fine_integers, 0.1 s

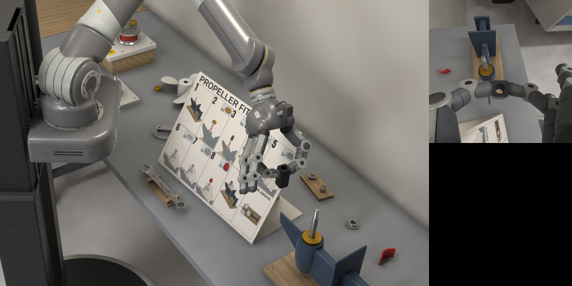R 567 -210 290, 27 -65 -71, -92 -40 1, 18, tips 0 -23 157, 30 99 175, 0 19 159, -30 94 176. Base. Camera 318 -1370 1308, 6 78 -62, 100 -3 5
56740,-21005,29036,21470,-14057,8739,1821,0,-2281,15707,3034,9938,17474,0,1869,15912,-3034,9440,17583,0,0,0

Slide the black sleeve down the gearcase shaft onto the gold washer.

60775,-24119,29485,22209,-13128,9130,323,0,-1467,15316,3034,9904,17492,0,624,15294,-3034,9447,17576,-19,0,3
